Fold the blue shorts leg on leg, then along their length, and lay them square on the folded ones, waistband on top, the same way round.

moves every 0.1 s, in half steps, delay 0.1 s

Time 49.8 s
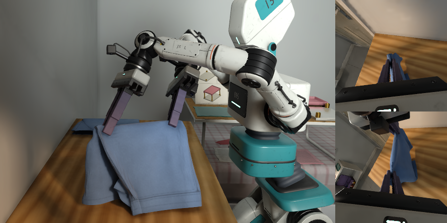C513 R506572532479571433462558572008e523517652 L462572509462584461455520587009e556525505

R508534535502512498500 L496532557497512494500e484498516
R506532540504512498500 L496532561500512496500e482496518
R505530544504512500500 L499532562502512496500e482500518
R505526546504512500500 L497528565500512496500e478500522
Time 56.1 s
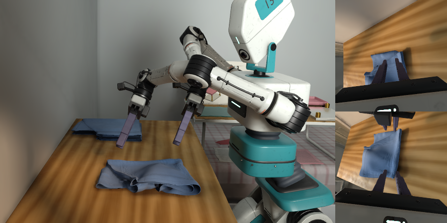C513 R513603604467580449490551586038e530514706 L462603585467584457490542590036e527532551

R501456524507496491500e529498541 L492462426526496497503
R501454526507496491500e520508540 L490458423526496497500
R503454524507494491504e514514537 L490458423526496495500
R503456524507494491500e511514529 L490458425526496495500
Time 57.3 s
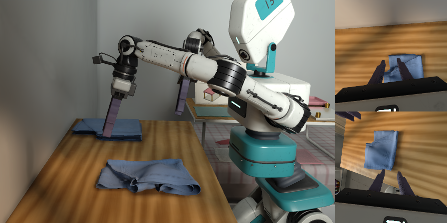C513 R514580616484588456490543590045e537518720 L458583548474597497486500599043e540533516

hold
R503506490500494502500 L504502498504494498500e502494500
R504508479500488504500 L508506495506488495500
R505510473501484506500 L509508493508484495500
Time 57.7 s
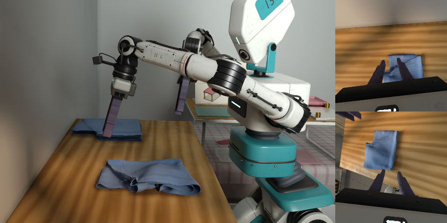C513 R514581615485589456487542590045e536517718 L458583548475597497482499598043e540532516

R505510471503484506500 L512510495507482493500
R505512467503482506500 L512510495507482493500
R504512465501480508503 L512512495509480493500
R506512463501478508500 L513512493511478493500
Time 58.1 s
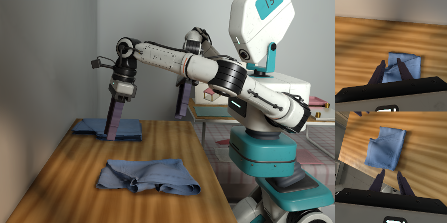C513 R515583609486589456475540588045e533516713 L460585547480598499471495596043e540533515

R506512459503476508500 L515512494511478491500
R505514457503474508500 L515514494511476491500
R507514457501474508500 L515514492511474491500
R509516455501472510500e481498456 L517514492511474491500
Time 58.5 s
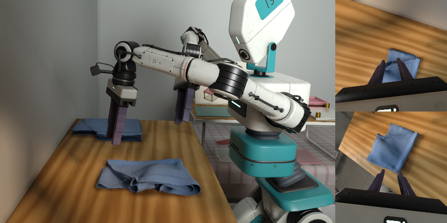C513 R516586600489589456457536583048e527516705 L463588545485599504454489588043e541535513

R507516453503472510500 L517514492513474491500
R507518451503472510503 L517516492513472489500
R507518451501470510500 L517516492513472489500e509504487
R509516451501470510500 L517516492513470491500
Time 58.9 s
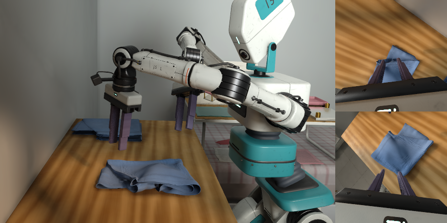C513 R518590588493589456435530570048e521517691 L468592543492599512434486574043e543537509

R509516449503470510500 L517514492513470491500
R509518449503470510500 L517516492513470489500
R509518449503470510500 L515514492513470489500
R509518451501470510500 L517514494513472491500
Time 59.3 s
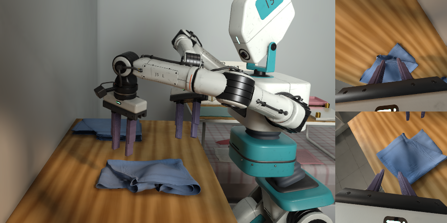C513 R520594577497590456419523553051e517520679 L471595541496598521418485555043e545540505

R507518451501470510500 L517516492513472491500
R507516451501470510503 L515514494513472489500
R507516453503472510500 L515512492513472489500
R507516455503474510500 L515514492513474491500
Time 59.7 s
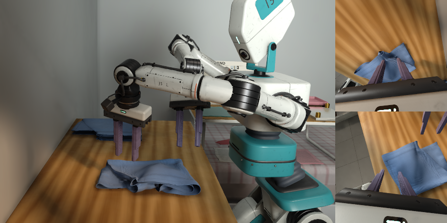C513 R521597568499590457408516536051e514524670 L474598540498596528408487537043e548542501

R507516455501474510503 L513514493513474491500
R506516459501474510500 L512512495511476491500
R506514461503476508500 L512510495509476493500e520504484
R506512463503478508500 L513510495509478493500e520504484
